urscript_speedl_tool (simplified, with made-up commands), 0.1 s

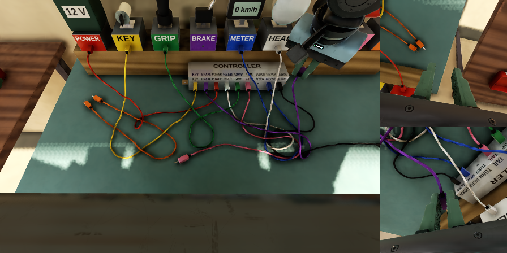R 269 306 329, 18 96 20, -76 1 65, 11. L -401 257 249, 1 95 31, -100 1 1, 27. Base. Head 0 60. Camera 457, 0 87 50, 100 0 0

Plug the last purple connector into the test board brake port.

right: speedl(in_tool([0.122, 0.206, -0.036, -0.21, -0.03, -0.62]), a=5)
right: rq_move(255)
left: speedl(in_tool([0.000, 0.000, 0.000, 0.00, 0.00, 0.00]), a=5)
left: rq_move(192)
set_base([0.000, 0.000, 0.00])
set_head([0.00, 0.00])
